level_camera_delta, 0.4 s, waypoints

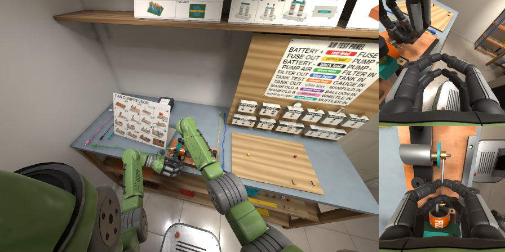R 29 697 405, 16 99 1, -20 4 -98, 0, tips 18 -6 146, 18 9 146, -18 6 145, -18 -5 145. L -52 689 308, 92 38 -7, 5 -30 -95, 0, tips 18 5 146, 18 -8 146, -18 -7 146, -18 6 146. Base. Camera 768, 0 74 67, 100 0 0

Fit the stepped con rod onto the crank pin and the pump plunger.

R500500500500500500504t500497500i500503500m500503500r500498500 L500500500500500500500t500498499i500503499m500504498r500496498 B500500500
